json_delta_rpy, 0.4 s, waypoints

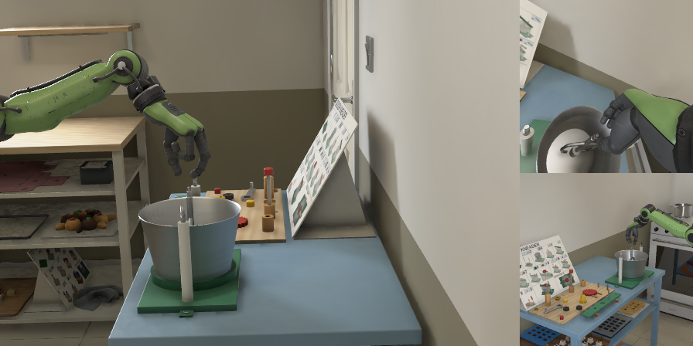R 679 -372 230, 1 0 -100, 84 -54 1, 24, tips 15 27 124, 23 66 125, 7 66 125, -10 40 66. Base. Camera 604 -1806 571, 15 96 -24, 99 -16 -3

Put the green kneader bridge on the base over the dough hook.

{"arm": {"position": {"x": -0.4, "y": 0.7, "z": 12.8}, "rotation": {"roll": 0.1, "pitch": 0.1, "yaw": -0.1}, "thumb": {"thumb_x": 0.1, "thumb_y": -0.2, "thumb_z": 0.0}, "index": {"index_x": 0.0, "index_y": -0.1, "index_z": 0.0}, "middle": {"middle_x": 0.0, "middle_y": -0.1, "middle_z": 0.0}, "ring": {"ring_x": 0.0, "ring_y": 0.0, "ring_z": 0.1}}}
